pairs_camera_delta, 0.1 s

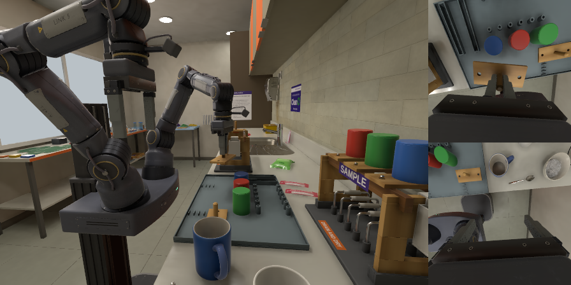R -155 -31 409, 3 98 18, -13 18 -97, 110. L 36 33 780, 3 99 17, -40 16 -90, 13. Base. Camera 341, -3 -98 -18

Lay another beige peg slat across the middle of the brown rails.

R: rotation rx=-0.1 ry=+0.0 rz=+0.0 | L: position x=+9 y=-34 z=+41 rotation rx=+0.9 ry=+9.3 rz=+1.8 grip=-13 | base forward=+0 left=+0 turn_left=+0.0
